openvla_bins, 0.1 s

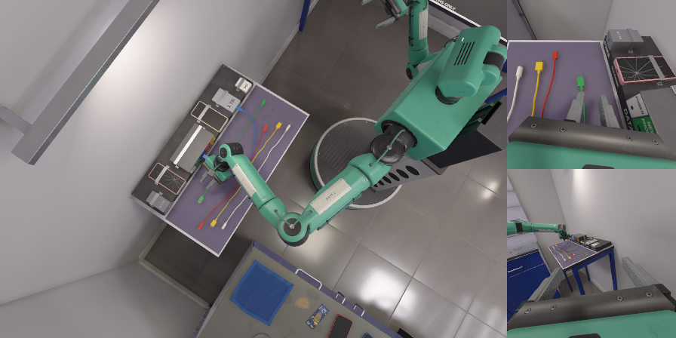R 479 -628 1301, -90 43 1, -43 -89 17, 110. L -197 58 1334, -55 59 60, -66 -74 13, 28. Base. Camera 2238, -1 -16 -99

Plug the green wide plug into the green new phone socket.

128 128 128 128 128 128 255 128 132 128 128 126 115 65 128 128 128
